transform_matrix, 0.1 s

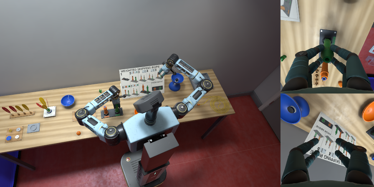R 492 -346 322, 24 10 -97, -39 92 0, 42, tips 19 -29 131, 19 29 131, -19 29 131, -19 -29 131. L 446 104 139, 1 0 -100, -99 11 -1, 13, tips 19 15 131, 19 -15 131, -19 -15 131, -19 15 131. Base. Camera -336 275 1541, 49 -25 -84, -39 -92 4
right matrix: -0.888 -0.391 0.242 0.492 -0.378 0.920 0.098 -0.346 -0.261 -0.004 -0.965 0.322; gripper: 0.042; thumb: 0.019 -0.029 0.131; index: 0.019 0.029 0.131; middle: -0.019 0.029 0.131; ring: -0.019 -0.029 0.131
left matrix: -0.107 -0.994 0.005 0.446 -0.994 0.107 -0.004 0.104 0.004 -0.006 -1.000 0.139; gripper: 0.013; thumb: 0.019 0.015 0.131; index: 0.019 -0.015 0.131; middle: -0.019 -0.015 0.131; ring: -0.019 0.015 0.131
base: 0.000 0.000 0.000

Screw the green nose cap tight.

right matrix: -0.888 -0.391 0.242 0.492 -0.379 0.920 0.097 -0.346 -0.260 -0.005 -0.966 0.322
left matrix: -0.655 -0.756 0.005 0.446 -0.756 0.655 -0.007 0.104 0.002 -0.008 -1.000 0.139; gripper: 0.011; thumb: 0.018 0.014 0.131; index: 0.019 -0.013 0.130; middle: -0.019 -0.014 0.130; ring: -0.019 0.014 0.131
